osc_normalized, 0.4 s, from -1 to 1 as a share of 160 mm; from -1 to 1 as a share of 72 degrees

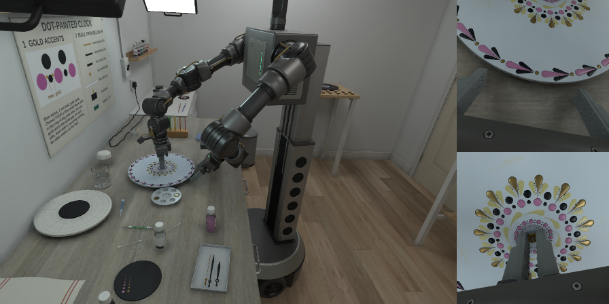R 551 12 787, 0 0 -100, 12 -99 0, 10. L 398 74 772, 65 -27 -71, -38 -92 0, 110. Base. Camera 534 1137 1436, -23 -86 -46, -97 23 5

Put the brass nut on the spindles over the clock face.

[0.001, 0.001, 0.006, -0.001, -0.001, -0.649, 0.99, 0.000, 0.000, 0.000, 0.000, 0.000, 0.000, -1.00, 0.000, 0.000, 0.000]
